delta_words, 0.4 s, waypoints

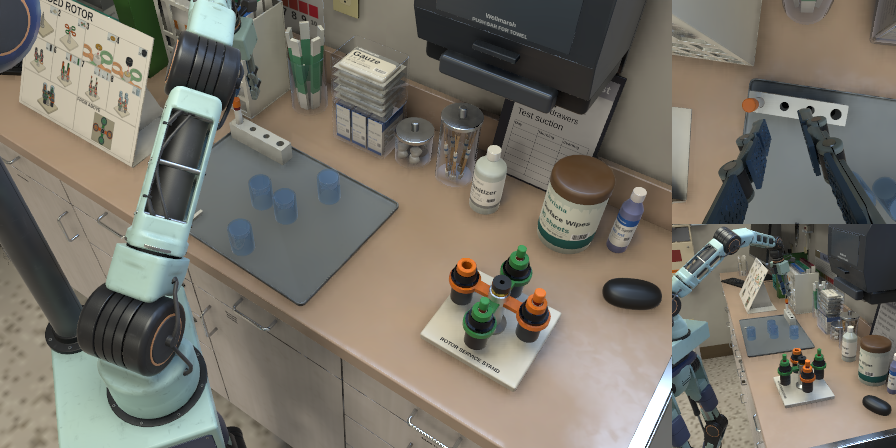R -223 898 1185, 6 97 22, 97 0 -26, 33. Base. Camera 1077, -2 75 66, 100 3 0

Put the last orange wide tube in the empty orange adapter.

R left 35 down 25 away 31 tipaway 1 B500500500
